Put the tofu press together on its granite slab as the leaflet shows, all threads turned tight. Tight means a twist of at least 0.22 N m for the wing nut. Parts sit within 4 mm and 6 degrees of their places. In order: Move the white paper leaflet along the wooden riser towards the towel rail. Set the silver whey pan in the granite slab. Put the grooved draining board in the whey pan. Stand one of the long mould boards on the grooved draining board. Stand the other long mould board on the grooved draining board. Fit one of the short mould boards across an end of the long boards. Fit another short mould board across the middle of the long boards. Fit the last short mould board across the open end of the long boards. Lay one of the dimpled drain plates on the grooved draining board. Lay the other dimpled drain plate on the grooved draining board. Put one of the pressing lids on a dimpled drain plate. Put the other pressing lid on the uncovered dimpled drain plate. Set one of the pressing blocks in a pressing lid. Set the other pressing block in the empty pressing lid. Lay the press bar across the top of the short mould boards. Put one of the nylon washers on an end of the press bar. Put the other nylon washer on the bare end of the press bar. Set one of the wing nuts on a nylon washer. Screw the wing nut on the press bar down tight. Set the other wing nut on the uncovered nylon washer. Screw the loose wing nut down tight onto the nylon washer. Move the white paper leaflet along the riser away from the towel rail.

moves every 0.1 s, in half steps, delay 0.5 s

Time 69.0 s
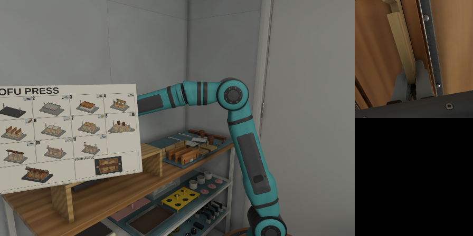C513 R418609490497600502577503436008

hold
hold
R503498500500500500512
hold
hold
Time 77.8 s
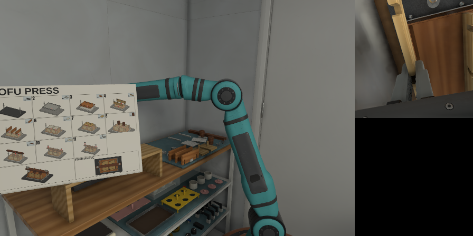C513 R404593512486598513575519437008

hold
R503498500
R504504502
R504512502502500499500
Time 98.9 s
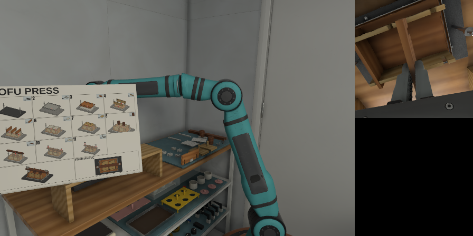C513 R412586501501600500570499572007

R503516500
R504524502
R503528500
R503526500
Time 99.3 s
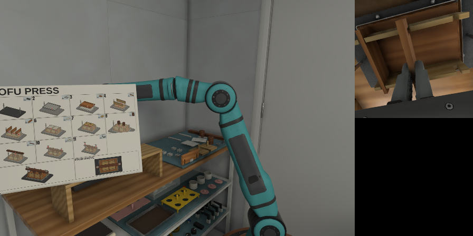C513 R408589499500600500564500576007

R504524499
R503518500
R503514500
R503514500
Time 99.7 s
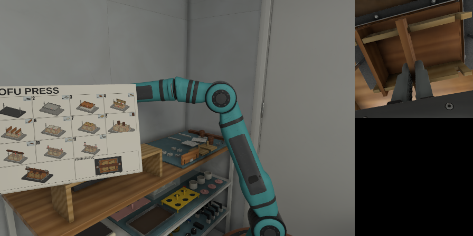C513 R408592499500600500564500576007

R503516500
R503520500
R503524500
R503522500
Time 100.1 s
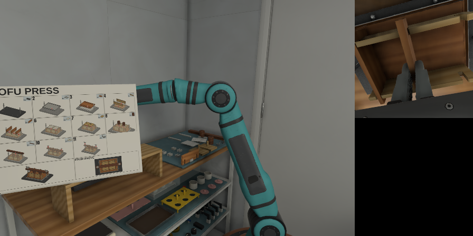C513 R408596499500600500565500576007

R503518500
hold
R502502499
hold
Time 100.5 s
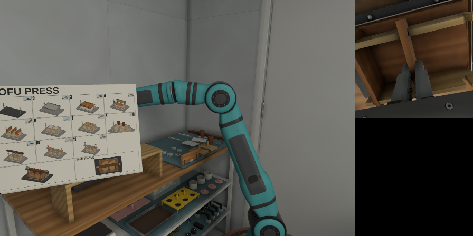C513 R408600499500600500565500576007

hold
R503500500500500500513
hold
hold
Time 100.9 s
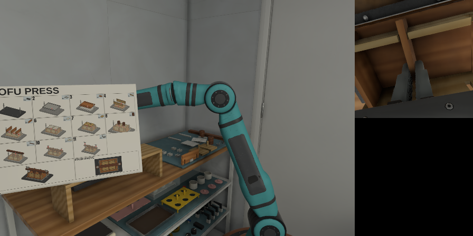C513 R408603499500600500565500576007

hold
R502476499
R502444499
R511410501500508500500
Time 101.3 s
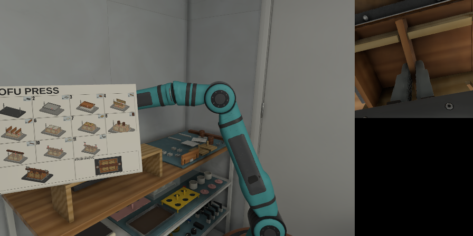C513 R408603499500600500565500576020

R529388504500522500500
R554388511500538500500
R581400518499546501500
R605426526500548500500
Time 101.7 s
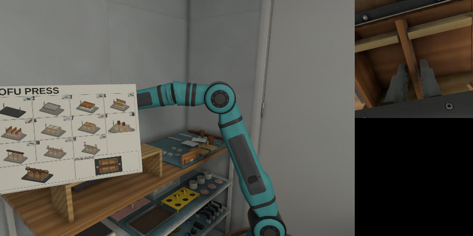C513 R408601499500600500565500576020

R622450531500548500500
R630474534500548500500
R634490538500550500500
R633502540500548500503
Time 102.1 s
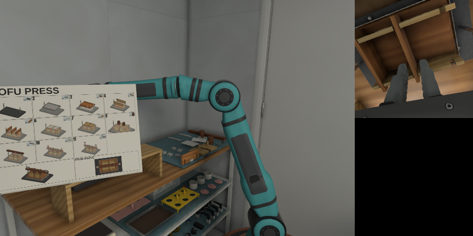C513 R415583501500600500577500564020

R631510539500548500500
R631518539500548500500
R631522537500548500500
R631526538500548500500
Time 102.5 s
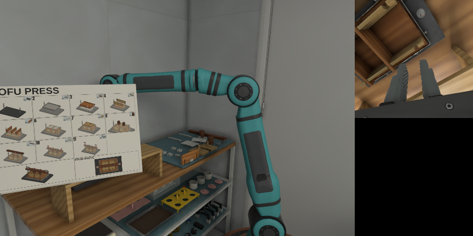C513 R435577506500600500592500540020

R630530538500548500500
R630534536500548498500
R629536533500548498500
R628538532500548500500
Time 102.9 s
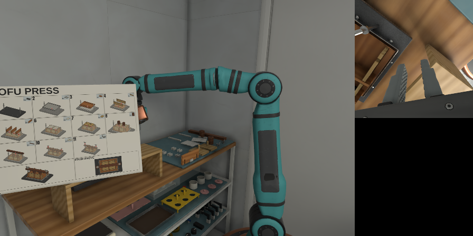C513 R457580513500600500599500512023

R627540531500548500500
R628542529502548500500
R626544527502548499500
R626548525502548499500
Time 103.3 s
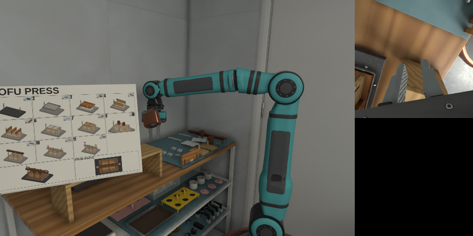C513 R479586519500600500599500483023

R624552522500548500500
R602546517500540500500
R562528509
hold
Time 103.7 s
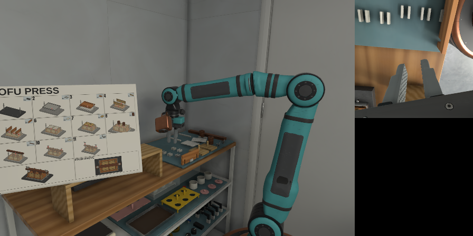C513 R500593525500600500590500456023

hold
R502498499
hold
R502508499
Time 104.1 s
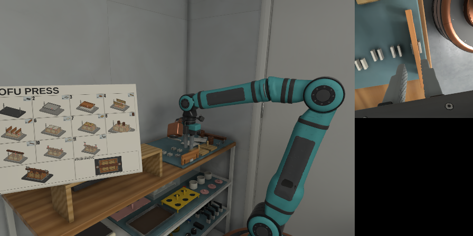C513 R518601528499600500577501436023

R502526499
R500540500
R502540499
R502532499
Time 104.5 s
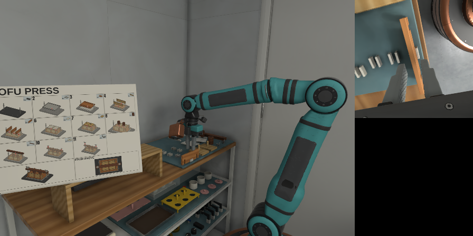C513 R519601528500600500576500435023

R502522499
R502514499
hold
hold
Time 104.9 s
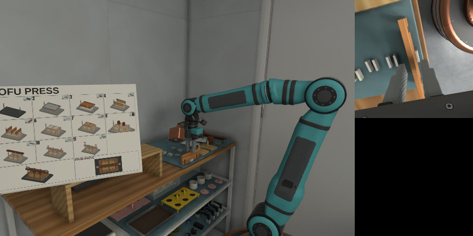C513 R518607528500600500576500436023

hold
R502498499500500500477
hold
hold
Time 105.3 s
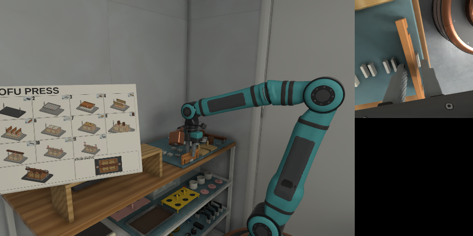C513 R519610528500600500577500436023

hold
hold
hold
R502474499
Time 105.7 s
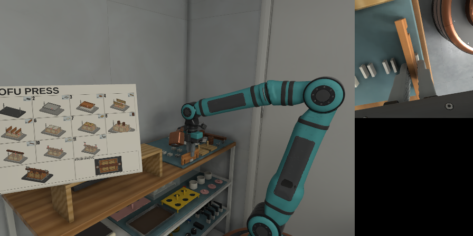C513 R519610528500600500577500436007

R497450497500498500500
R475422492500484500500
R450410484500470500500
R423412478500456500500
R410416474500452500500
R402424472500452500500
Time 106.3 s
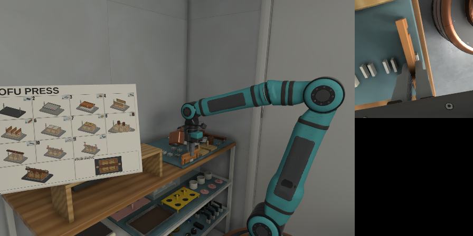C513 R519607528500600500577500436007

R396428471500452500500
R394434472500452500500
R392436473500452500500
R391440475500452500500
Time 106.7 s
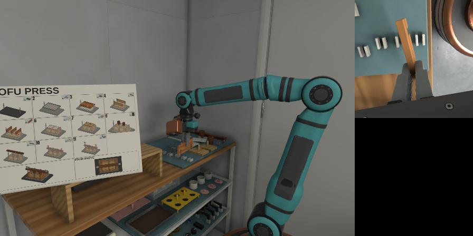C513 R510594526500600500587500450007

R389442476498452500500
R386448477498450500500
R383454479500450500500
R380464480500452500500
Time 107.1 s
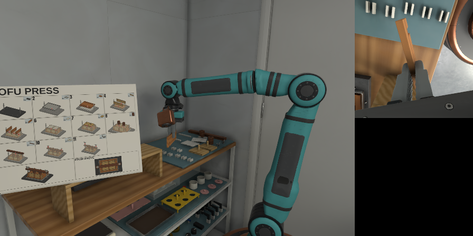C513 R490581521500600501598500480007

R379472483500452500500
R379484486500452502500
R377498489500452502500
R378514493499452502500
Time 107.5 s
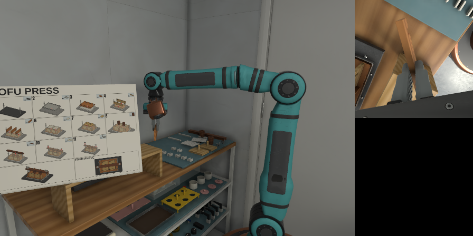C513 R470572517500600500600500509007

R380530498500452500500
R388548501500452500500
R399564504500452500500
R417580504501454503500
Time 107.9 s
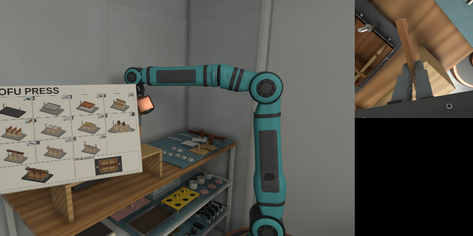C513 R449569514500600500593500537007

R437586506500456503500
R463564505500470503500
R484532501
R499506498500496500500
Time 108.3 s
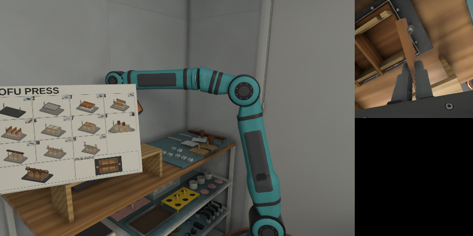C513 R429577514501600500579499562007

hold
hold
R503506500
R503514500
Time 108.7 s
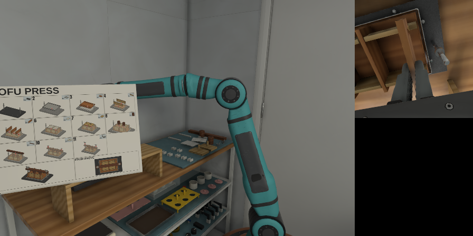C513 R420589515500600500565500576007

R504524502
R503528500
R503528500
R503524500
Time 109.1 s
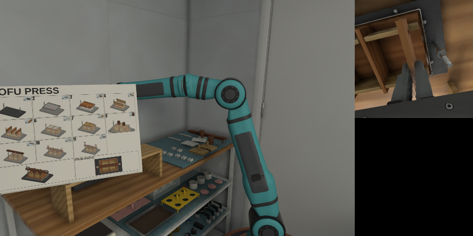C513 R421589514500600500564500577007

R503518500
R503514500
R503514500
R503516500
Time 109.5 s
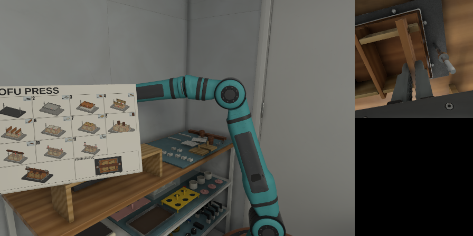C513 R421594515500600500564500577007

R503520500
R503524500
R502522499
R502518499
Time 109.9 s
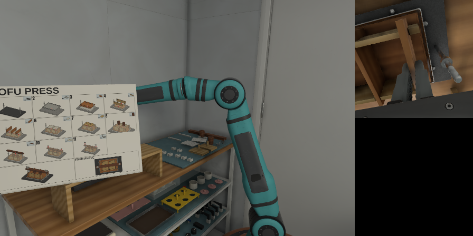C513 R421597515500600500564500577007

hold
hold
R503500500
hold
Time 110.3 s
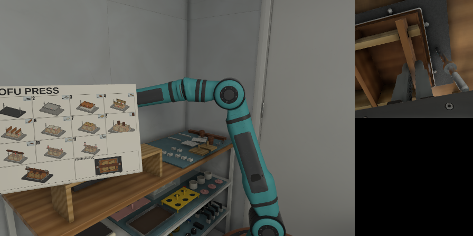C513 R421602515500600500564500577007

hold
R503500500501500502513
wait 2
R503496500500500500500
R503470500
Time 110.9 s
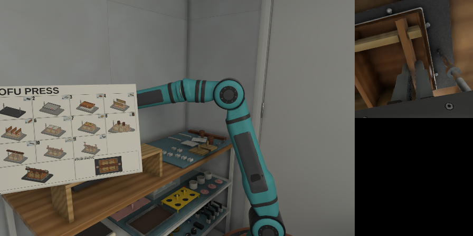C513 R421603515500600500564500577007

R503426500
R519386495
R545372488
R574380482
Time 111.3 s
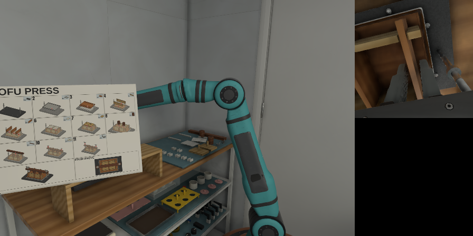C513 R421603515500600501564500577020

R596392477
R606402474
R612410471
R615416469
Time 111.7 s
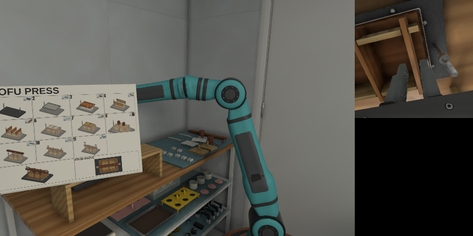C513 R423589514500600500564500577020

R618420466
R622424465501500502500
R622428465504500505500
R625432465505500506500
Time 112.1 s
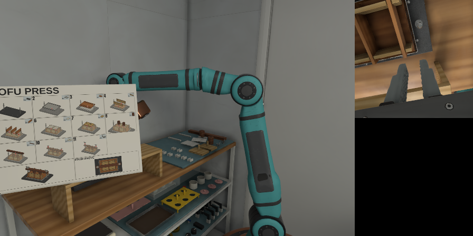C513 R439572510500600500564500577020

R626436466506500508500
R629440466507500508500
R629444465507500508500
R630448463507500508500
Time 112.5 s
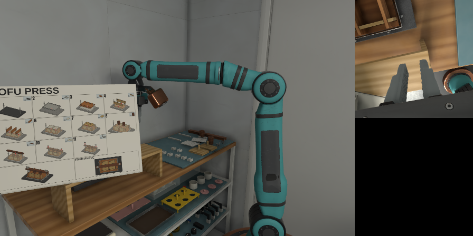C513 R459559504499600501564500577020

R631452464505500506500
R632456464507500507500
R635460464505500506500
R635462463507500507500
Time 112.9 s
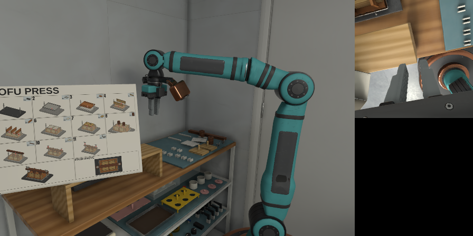C513 R480549498494600505564500577020

R636466464507500507500
R635470466507500507500
R637474467507500507500
R638476467506500506500
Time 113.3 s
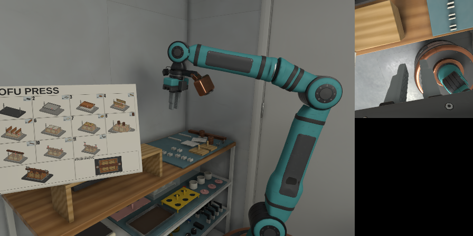C513 R502541492489599509564500577020

R638480469506500506500
R639484473504500507540
R639488475506500509540
R634490481506500508540
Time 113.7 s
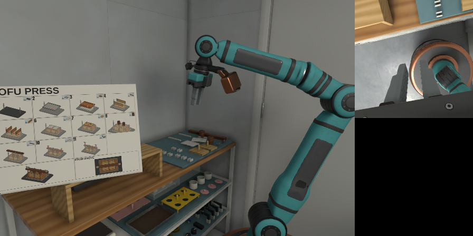C513 R525536486485598513564500577020

R620494489506500506537
R607498496504500504500
R608500506504500504500
R615504518506500506500
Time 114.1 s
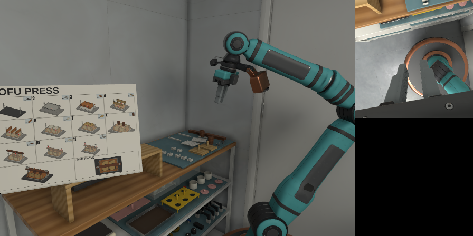C513 R549533482480597517564500576041

R598506524
R560504518
R521502506
R500498500
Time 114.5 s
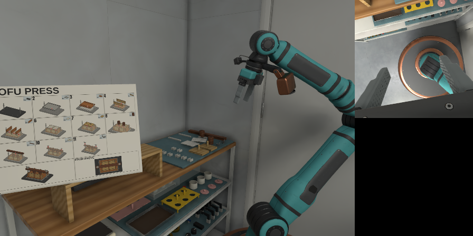C513 R569533481476595520565500576078

hold
hold
hold
hold
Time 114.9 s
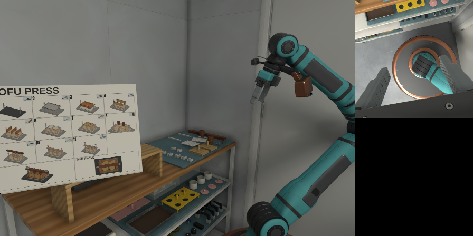C513 R582534484474594522564500577078

R497500500
hold
hold
hold
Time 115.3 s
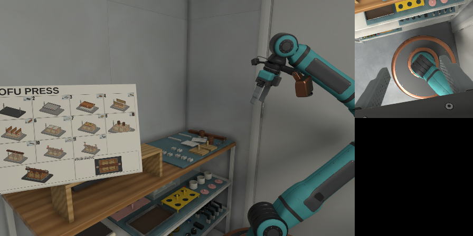C513 R582534485475594522564500576078

hold
hold
hold
hold
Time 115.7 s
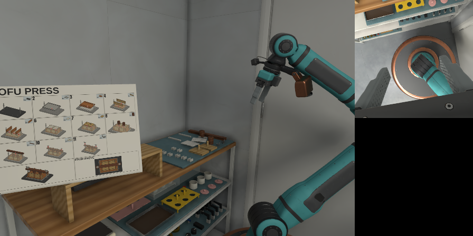C513 R582534485475594522565500576078

hold
R496500499
R493500499
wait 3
R497500500
R493504504500506500500
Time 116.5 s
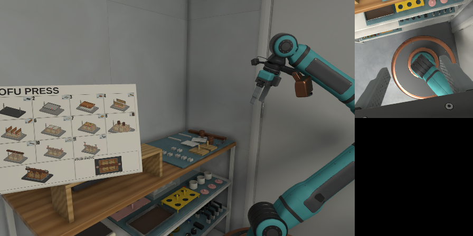C513 R582534485475594522565500576078

R488506510500512500500
R482510513500516500500
R480510517501516501500
R480510520502516501500
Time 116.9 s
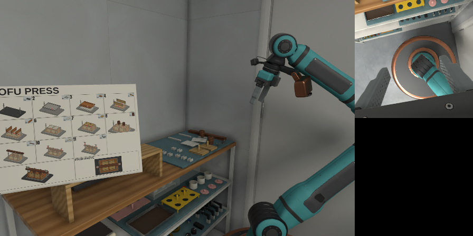C513 R582534485475594522564500576078

R481512523500518500500
R474518533500526500500
R466526547501536498500
R463530559501546498500
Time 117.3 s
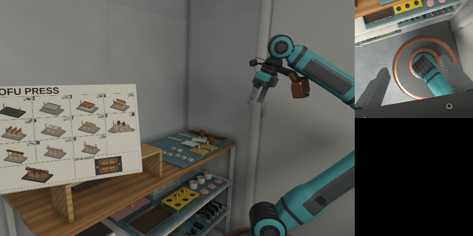C513 R580535486476594523569500572078

R461534565501548498500
R462534566500550500500
R465534563502548501500
R466534564502548501500
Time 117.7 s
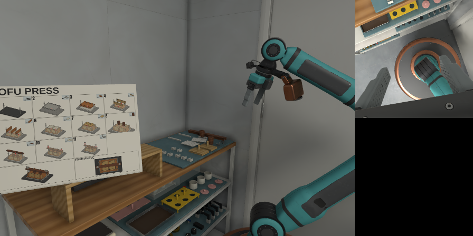C513 R576538492479594526579501561078

R467536564502548500500
R466536565500548500500
R467536565500548500500
R468536565500548500500
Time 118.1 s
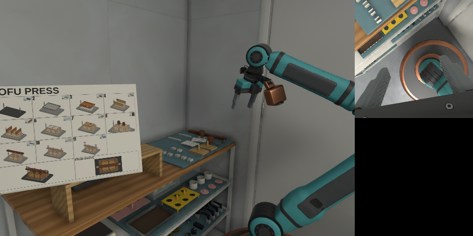C513 R570544503488594531593500536078

R468534563502548500500
R471534562502548500500
R469534563500548500500
R471536563500548500500
